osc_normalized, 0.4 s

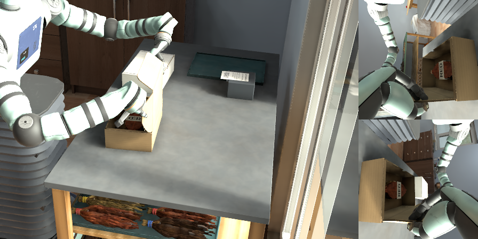R 554 -155 173, 40 42 -81, -58 81 13, 2, tips 11 29 103, 16 38 103, 3 50 105. L 553 157 171, 41 -42 -81, 56 81 -14, 3, tips 12 -31 103, 18 -39 103, 3 -53 104. Base. Camera 835 -1504 982, -10 85 -51, 99 15 4

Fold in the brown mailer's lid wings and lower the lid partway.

[-0.120, 0.103, -0.002, -0.001, -0.001, -0.448, 1.00, 0.003, 0.013, -0.008, -0.004, -0.018, -0.009, 0.001, -0.006, -0.002, -0.113, -0.103, 0.000, 0.004, 0.002, 0.444, 1.00, 0.005, -0.006, -0.008, -0.001, 0.012, -0.010, 0.000, 0.000, 0.000, 0.000, 0.000, 0.000]
